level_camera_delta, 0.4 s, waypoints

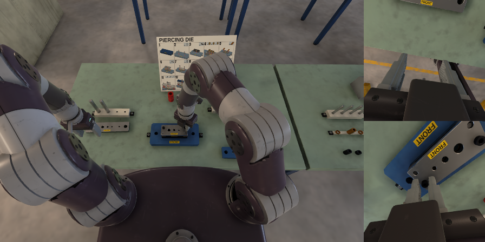R 18 785 401, 0 100 0, -84 0 54, 18. L -380 675 316, 0 100 -1, 100 0 1, 63. Base. Head -1 61. Camera 1729, 0 88 48, 100 0 0

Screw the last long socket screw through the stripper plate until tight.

R500501500500440500482 L500500500 B500500500 E500500
